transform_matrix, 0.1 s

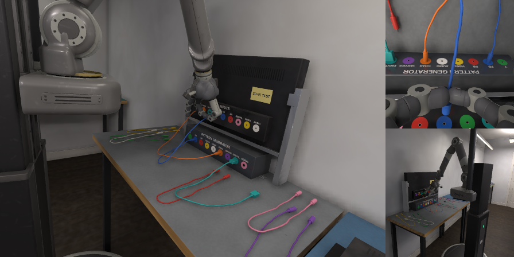R 526 98 193, 32 19 -93, -26 96 11, 0, tips 0 -12 158, 30 93 177, 0 6 162, -30 93 177. Base. Camera 93 -637 391, 43 85 -28, 90 -42 11
matrix: -0.910 -0.263 0.320 0.526 -0.210 0.959 0.192 0.098 -0.358 0.107 -0.928 0.193; gripper: 0.000; thumb: 0.000 -0.012 0.158; index: 0.030 0.093 0.177; middle: 0.000 0.006 0.162; ring: -0.030 0.093 0.177
base: 0.000 0.000 0.000

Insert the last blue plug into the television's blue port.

matrix: -0.910 -0.264 0.320 0.528 -0.210 0.959 0.191 0.098 -0.357 0.107 -0.928 0.193; thumb: 0.000 -0.001 0.151; index: 0.030 0.089 0.179; middle: 0.000 -0.014 0.148; ring: -0.030 0.089 0.178
